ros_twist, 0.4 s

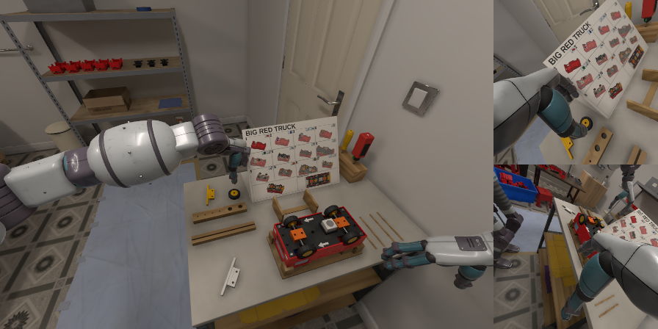R 406 -452 117, 0 0 -100, 34 94 0, 119, tips 18 -19 150, 31 140 150, 6 144 153. L 728 44 174, 0 -6 -100, -97 25 -2, 70, tips 21 -11 154, 34 -102 155, 9 -102 155. Base. Camera 194 2 664, 76 2 -66, 2 -100 0

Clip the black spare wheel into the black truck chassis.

right_twist: {linear: {x: 0.000, y: 0.000, z: 0.000}, angular: {x: 0.00, y: 0.00, z: 0.00}}
right_gripper: {position: 0.119}
right_thumb: {thumb_x: 0.000, thumb_y: 0.000, thumb_z: 0.000}
right_index: {index_x: 0.000, index_y: 0.000, index_z: 0.000}
right_middle: {middle_x: 0.000, middle_y: 0.000, middle_z: 0.000}
left_twist: {linear: {x: 0.051, y: 0.041, z: -0.146}, angular: {x: 0.10, y: -0.07, z: -0.12}}
left_gripper: {position: 0.070}
left_thumb: {thumb_x: 0.000, thumb_y: -0.005, thumb_z: -0.002}
left_index: {index_x: 0.000, index_y: -0.001, index_z: -0.003}
left_middle: {middle_x: 0.002, middle_y: -0.001, middle_z: 0.000}
cmd_vel: {linear: {x: 0.000, y: 0.000}, angular: {z: 0.000}}
